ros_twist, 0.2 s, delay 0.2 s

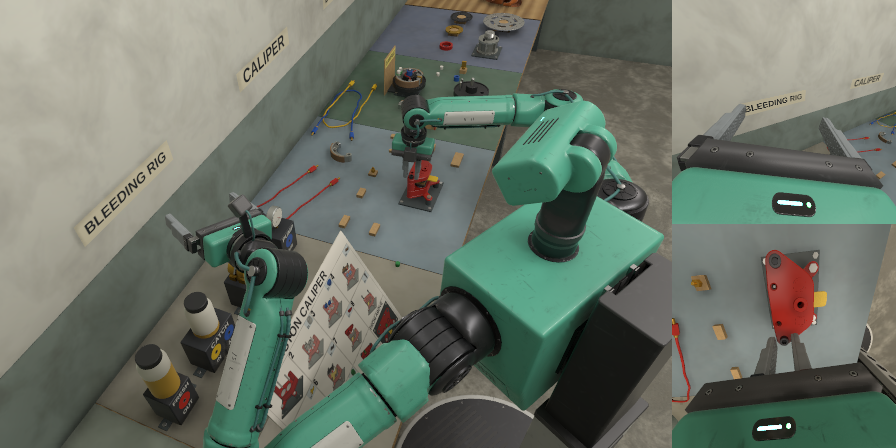R 619 -218 115, 0 0 -100, -82 -57 0, 22. L 444 438 499, 99 9 -7, 7 -97 -22, 110. Base. Camera -224 613 1099, 59 -39 -71, -60 -80 -6

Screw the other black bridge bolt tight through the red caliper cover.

right_twist: {linear: {x: 0.000, y: 0.002, z: 0.001}, angular: {x: 0.00, y: 0.01, z: 2.20}}
right_gripper: {position: 0.022}
left_twist: {linear: {x: 0.000, y: 0.000, z: 0.000}, angular: {x: 0.00, y: 0.00, z: 0.00}}
left_gripper: {position: 0.110}
cmd_vel: {linear: {x: 0.000, y: 0.000}, angular: {z: 0.00}}
